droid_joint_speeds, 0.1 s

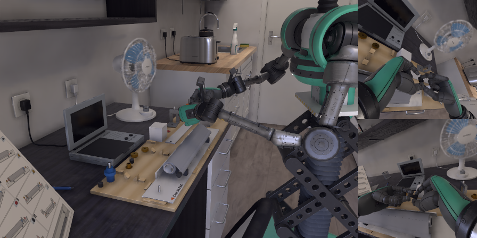R joints 20 47 -50 124 -18 -39 121, 476 -37 154, 41 73 -54, 91 -35 22, 2, tips 15 35 124, 16 60 125, 7 45 63, -10 42 56, -22 42 51. L joints 13 17 -18 103 69 -52 46, 486 -10 159, -14 -97 -20, -95 8 30, 13, tips 15 -27 125, 15 -66 126, 7 -44 72, -10 -40 64, -22 -40 57. Torso joints 268. Base. Camera 423 1130 511, 10 -94 -33, -99 -10 0

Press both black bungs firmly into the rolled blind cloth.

[-0.04, 0.03, 0.02, 0.01, -0.03, 0.03, 0.03, 1.00, 0.000, 0.000, 0.000, 0.000, 0.000, 0.000, 0.000, 0.000, 0.000, 0.000, 0.000, 0.000, 0.000, 0.000, 0.000, 0.02, 0.13, 0.12, 0.06, 0.13, -0.09, -0.03, 0.87, 0.000, 0.000, 0.000, 0.000, 0.000, 0.000, -0.001, -0.002, 0.012, 0.000, 0.000, 0.000, 0.000, 0.000, 0.000, 0.000, 0.000, 0.000, 0.00]
